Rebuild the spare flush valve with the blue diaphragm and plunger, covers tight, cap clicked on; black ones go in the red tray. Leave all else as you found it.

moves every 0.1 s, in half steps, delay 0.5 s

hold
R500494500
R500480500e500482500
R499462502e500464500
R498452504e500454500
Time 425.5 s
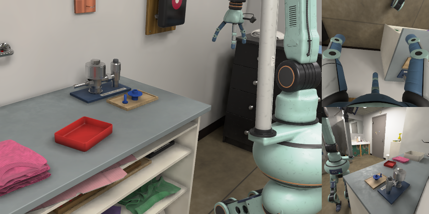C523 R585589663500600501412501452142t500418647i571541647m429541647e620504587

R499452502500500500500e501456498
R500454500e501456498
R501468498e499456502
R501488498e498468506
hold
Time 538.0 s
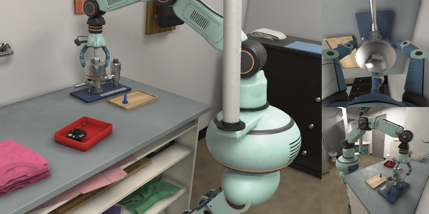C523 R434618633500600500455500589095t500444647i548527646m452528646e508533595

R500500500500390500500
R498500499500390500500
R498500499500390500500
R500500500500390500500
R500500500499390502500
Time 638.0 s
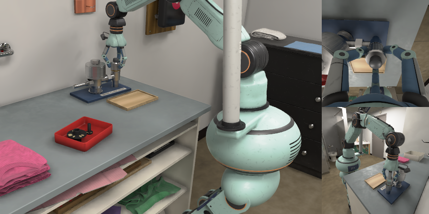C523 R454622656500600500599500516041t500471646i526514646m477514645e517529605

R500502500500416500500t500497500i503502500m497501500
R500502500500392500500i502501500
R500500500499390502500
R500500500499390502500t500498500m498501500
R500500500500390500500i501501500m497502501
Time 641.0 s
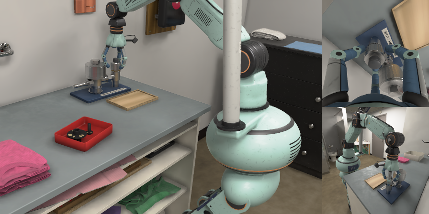C523 R454622656500600500492500400053t500465646i530517646m470517646e517529605

hold
R500500500500494500500t500511500i491495500m509494500
R500500500500488500500
R500500500500490500500t500502500i499500500m501500500
Rt500503498i497498498m504498498
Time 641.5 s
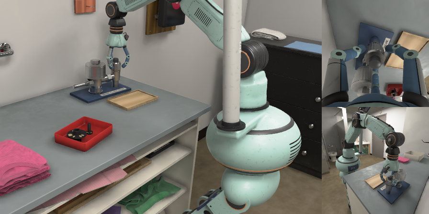C523 R454622656500600500558500418053t500465646i530517646m470517646e517529605

Rt500509496i490493495m512494494
Rt500514494i484490492m518490491
R500500500500508500500i485491493m516491492
R500498500500546500500i486491494m515491493
R498498499500586500500
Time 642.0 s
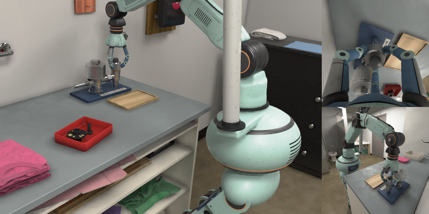C523 R454622656500600500563500422045t500469647i526515647m474515647e517529605

R498498499500606500500m514490493
R498498499500608500500
R497498501501610498500
R497498501501610498500
R497498501500610500500
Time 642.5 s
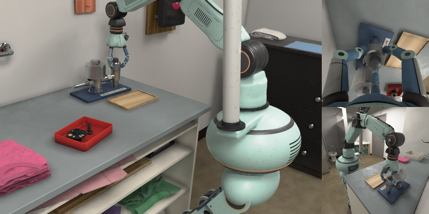C523 R453622656500600500542500409041t500470646i525514645m477514645e517529605

R499498502500610500500
R499498502500610500500i485493494m513489494
R499498502501612498500
R499498502500610500500
R499498502500610500500
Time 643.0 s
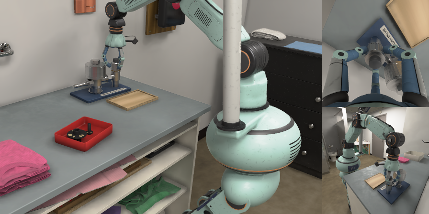C523 R453623656500600500445500417041t500470646i525513645m477514645e517530605

R501498503500612500500
R501498503498610499500
R501498503498610499500
R501498503501610498500
R501498503501610498500
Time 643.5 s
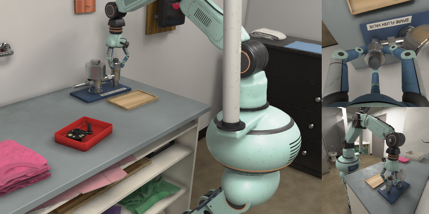C523 R453623656500600501400500494041t500470646i525513645m476513645e517530605

R502498501501612498500
R502498501500612500500
R502498501500610500500
R502498501500610500500
R503498499501610498500
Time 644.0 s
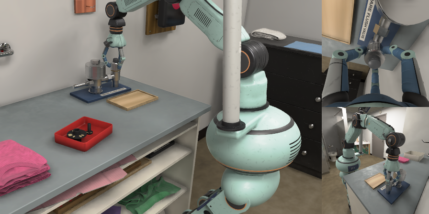C523 R453623656500600500452500588041t500470646i524513645m476513645e517530606

R503498499501610498500
R501498498500610500500t500514495i487492495
R501498498500610500500
R501498498500612500500
R501498498500610500500
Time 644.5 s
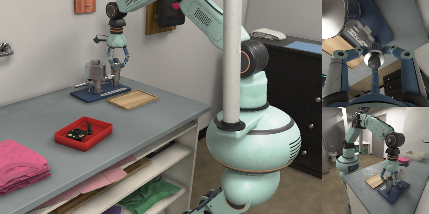C523 R454623656500600500551500586041t500469646i524513645m476513646e517530606

R499498497500602500500t500511496i490493496m510492495
R498498499498572499500t500504499i497498499m504497499
R500498500t500499500i501500500m499500500
R500498500500466500500t500497500i502501500m497501500
R500500500502416501500t500497500i502501500
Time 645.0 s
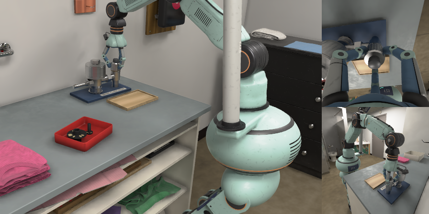C523 R454623656500600500600500500041t500470646i524513645m476513646e517529605

R500500500500394500500
R500500500500390500500t500500499
R500500500499390502500t500501500i502501500m498502500
R499500497499390502500t500500501
R500500500499390502500t500500501
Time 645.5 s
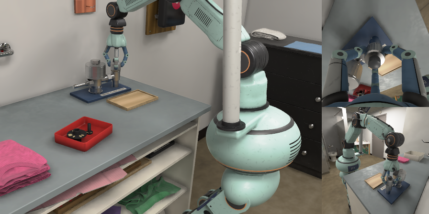C523 R454623656500600499595500470045t500468646i526514646m474514646e517529605

R500500500500390500500
R500500500500390500500i500501500
R498500499499388502500t500499500i501501501
R500500500499390502500m499501501
R500500500500392500500
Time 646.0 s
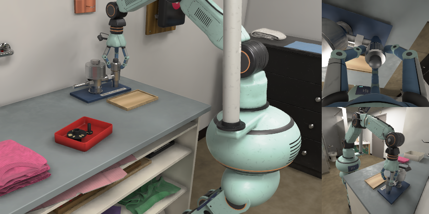C523 R454623656500600500576500565050t500467646i528516646m471516646e517529605

R500500500500390500500
R500500500499390502500
R500500500499390502500
R500500500500388500500
R500500500500390500500
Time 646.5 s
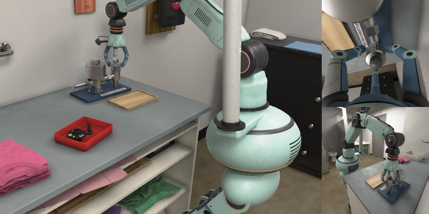C523 R454623656500600500473500596053t500466647i530517647m470517646e517529605

R498500499499388502500
R500500500499390502500
R500500500502392501500
R500500500502390501500
R500500500500390500500
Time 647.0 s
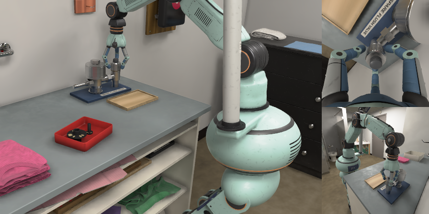C523 R454623656500600500407500536053t500465647i530517647m470517647e517529605

R500500500500390500500
R500500500499390502500
R500500500499390502500
R500500500500390500500
R500500500500390500500
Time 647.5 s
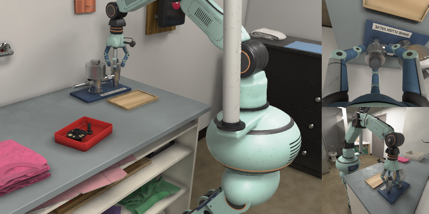C523 R454623656500600501428500431053t500465647i530517647m470517647e517529605

R500500500499398502500t500506500i495497500m506497500
R500500500499430502500t500502499i498499499m502499499
R500500500502464501500t500507498i491495497m509495497
Rt500511496i486492494m514492494
R500500500500498500500t500515495i482489492m518490492
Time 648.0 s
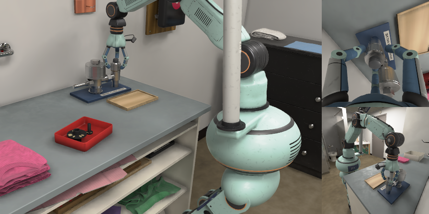C523 R454623656500600500513500401053t500465647i530517647m470517647e517529605

Ri483490493m516491493
hold
R499498497500508500500
R499498497500546500500
R498498499500586500500
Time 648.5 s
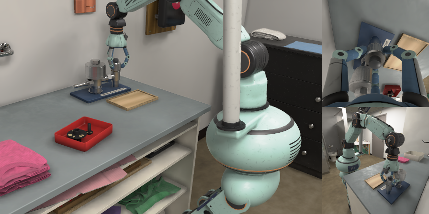C523 R454623656500600500563500422042t500470646i525514645m475514645e517529605

R498498499501604498500
R500498500501610498500
R500500500500612500500
R500498500500612500500
R500498500498610499500
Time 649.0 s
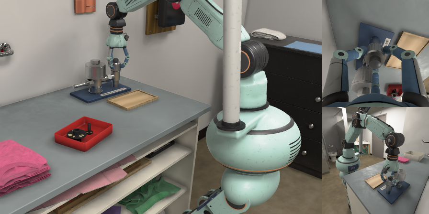C523 R453623656500600500551500414041t500470646i525514645m476514645e517529605

R500500500498610499500
R500498500500610500500
R500498500501610498500
R500498500501610498500
R500498500500612500500
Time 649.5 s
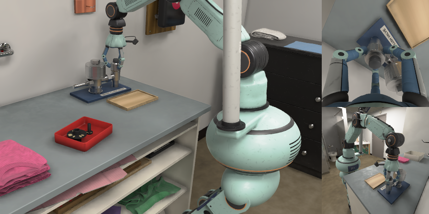C523 R453623656500600501445500416041t500470646i525514645m476514645e517530605

R500498500500610500500
R500498500498610499500
R501498498500610500500
R501498498500610500500
R501498498500610500500
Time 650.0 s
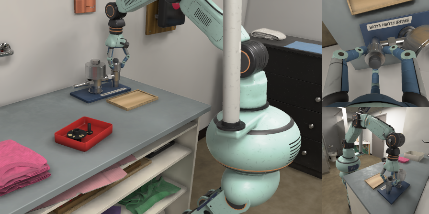C523 R453623656500600501400500504041t500470646i525514645m476514645e517530605

R500498500499610497500
R501498498499610497500
R501498498500612500500
R501498498500610500500
R501498498500612500500
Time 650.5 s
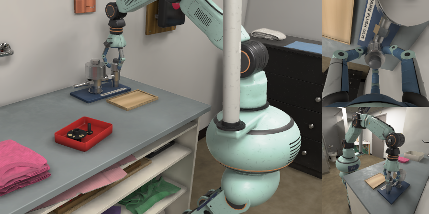C523 R453623656500600500452500588041t500471646i524514645m476514645e517530605

R501498498501610498500i483489492m515490493
R501498498501610498500
R501498498500610500500
R501498498500610500500
R499498497500610500500
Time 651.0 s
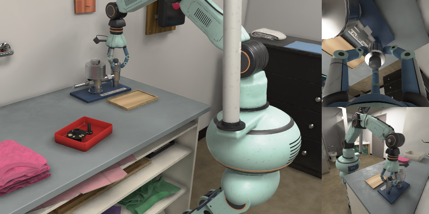C523 R454623656500600500542500591041t500471646i525514646m476514645e517530606

R499498497499604497500t500510497i487492495m511492496
R501498498498572499500t500503499i495497499m504497499
Rt500499500i501501500m499501500
R500498500500468500500t500497500i502502500m497502500
R498500499500420500500i502502500
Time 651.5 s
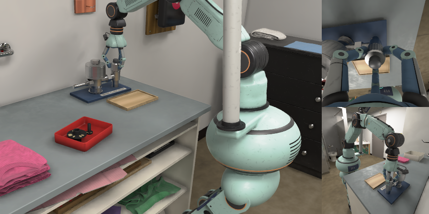C523 R454623656500600500600500501041t500471646i525514645m476514645e517529605

R500500500502398501500
R500500500501394503500
R500500500499394502500m499500500
R500500500500394500500t500499500i501500500m498501500
R500500500500392500500i501500500
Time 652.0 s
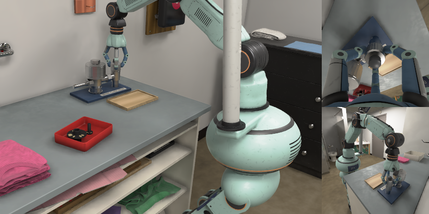C523 R454623656500600499598500478046t500468646i527516646m474515646e517530605

R500500500500392500500i501501500
R500500500499394502500i501501500
R500500500499392502500t500499500m499500500
R500500500500392500500m499500501
R500500500500396500500
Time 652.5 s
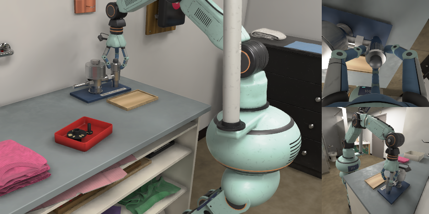C523 R454623656500600500572500570050t500467646i529516646m472516646e517530605

R500500500499394502500
R500500500499394502500i501500500m499500500
R500500500500392500500
R500500500500392500500
R500500500500394500500
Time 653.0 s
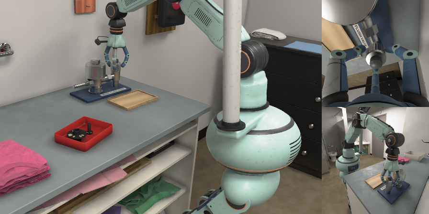C523 R454623656501600500480500598053t500465646i530517646m470517646e517530605

R500500500499400502500t500505500i495498500m505497500
R500500500499430502500t500511500i490495500m510495500
R500500500500466500500t500501500i499500500m502499500
R500500500500488500500t500503499i494497498m507497497
Rt500508496i488493494m515493493
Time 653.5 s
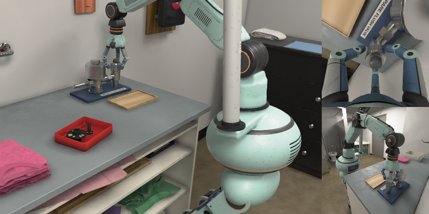C523 R454623656500600500407500536054t500465646i530517646m470517646e517529605

Rt500513495i483490492m519490491
Rm518491492
R501498498500506500500t500515494i480489490m522489489
R501498498501536498500t500525488i468482480m534482479
R500498500501568498500t500529485i464480475m539479474
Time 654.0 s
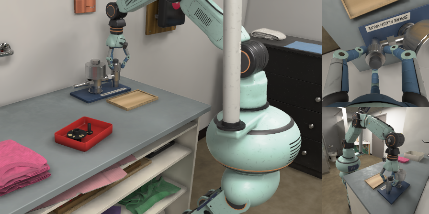C523 R454623656500600500400500493043t500471646i525515646m473514646e517529605

R498498499500582500500t500529484i463480474m539479473
R498498499500584500500m538479473
R498498499500586500500
R498498499500586500500
R498498499500586500500
